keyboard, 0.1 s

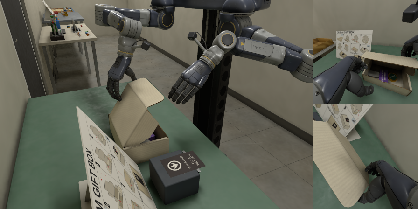R -124 375 808, 21 96 20, -69 29 -67, 76, tips 15 1 124, 21 92 126, 4 92 125, -12 93 122, -27 91 108. L 64 345 720, -48 86 15, 47 10 88, 56, tips 15 -12 125, 22 -82 126, 4 -83 126, -12 -83 122, -28 -86 109. Base. Camera 1328, -1 48 88, 100 2 0

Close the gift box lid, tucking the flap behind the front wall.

R> x1 L> a4 r12 s7 e5 l5 z7 thumb 0 3 0 index -1 -4 0 middle 0 -3 0 ring 0 -4 0 little 0 -3 0
